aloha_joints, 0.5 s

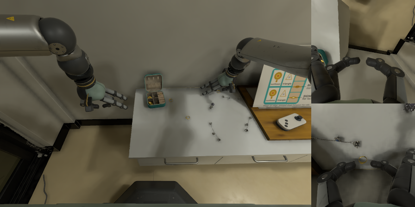R joints 98 35 -123 57 -59 17 24, 703 -380 12, 18 1 -98, -7 100 -1, 32, tips 0 -26 129, 23 101 131, 0 24 131, -23 100 131. L joints 123 45 -118 121 -75 13 81, 476 228 138, 8 1 -100, -15 99 0, 12, tips 0 16 129, 23 -103 129, 0 -14 131, -23 -103 129. Torso joints 280. Base. Head 0 50. Camera 131 -1 579, 64 0 -77, 0 -100 0
[2.145, 0.791, -2.054, 2.110, -1.302, 0.222, 1.416, 0.10, 0.000, 0.016, 0.129, 0.023, -0.103, 0.129, 0.000, -0.014, 0.131, -0.023, -0.103, 0.129, 1.714, 0.604, -2.149, 0.998, -1.030, 0.288, 0.411, 0.25, 0.000, -0.026, 0.129, 0.023, 0.101, 0.131, 0.000, 0.024, 0.131, -0.023, 0.100, 0.131, 0.280, 0.000, 0.000, 0.000, 0.001, 0.874]

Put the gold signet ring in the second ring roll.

[2.144, 0.789, -2.055, 2.106, -1.303, 0.223, 1.414, 0.10, 0.000, 0.016, 0.129, 0.023, -0.103, 0.129, 0.000, -0.015, 0.130, -0.023, -0.103, 0.129, 1.680, 0.596, -2.147, 0.974, -1.000, 0.284, 0.401, 0.27, 0.000, -0.026, 0.129, 0.023, 0.101, 0.131, 0.000, 0.024, 0.131, -0.023, 0.103, 0.128, 0.280, 0.000, 0.000, 0.000, -0.001, 0.874]
